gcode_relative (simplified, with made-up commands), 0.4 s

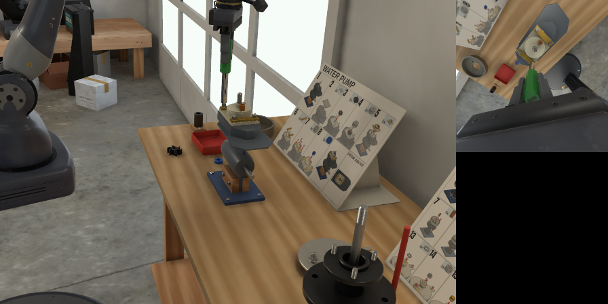R 550 -124 353, -1 0 -100, -69 -72 1, 25. Base. Camera -101 -1210 700, 47 77 -43, 86 -51 4

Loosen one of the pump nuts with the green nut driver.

G91 G1 X-0.5 Y0.3 Z0.0 A-0.6 B-0.3 C-50.0 S0.0
